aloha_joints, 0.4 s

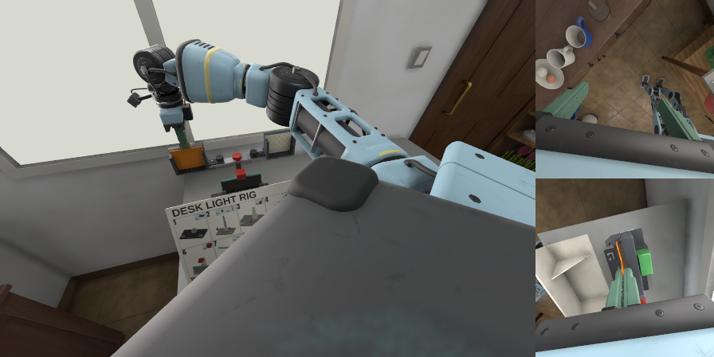R joints 107 31 -89 62 -87 97 -27, 587 -265 1126, 1 0 -100, 85 -53 1, 1. L joints 7 116 12 105 117 -91 18, 347 479 1215, 0 0 -100, 0 -100 0, 110. Torso joints 510. Base. Head -49 43. Camera 77 -62 1441, 48 -55 -68, -75 -66 0
[0.118, 2.022, 0.206, 1.826, 2.043, -1.595, 0.320, 1.00, 1.870, 0.544, -1.562, 1.090, -1.515, 1.686, -0.463, 0.01, 0.510, 0.000, 0.000, 0.000, -0.851, 0.751]

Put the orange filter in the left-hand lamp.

[0.117, 2.022, 0.206, 1.826, 2.043, -1.595, 0.320, 1.00, 1.865, 0.546, -1.562, 1.094, -1.517, 1.680, -0.461, 0.00, 0.510, 0.000, 0.000, 0.000, -0.849, 0.751]
